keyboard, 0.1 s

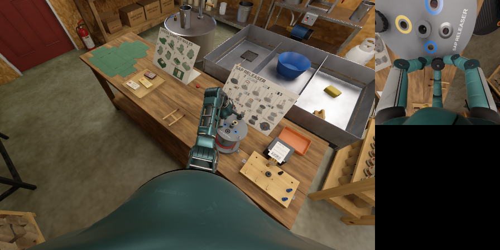R 170 699 470, 0 100 -1, -90 -1 -43, 27, tips 0 -22 151, 20 11 151, -18 11 152. Base. Head 1 57. Camera 900, 0 84 54, 100 0 0

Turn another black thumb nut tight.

> q11 z2 index -1 -1 0 middle -1 0 0
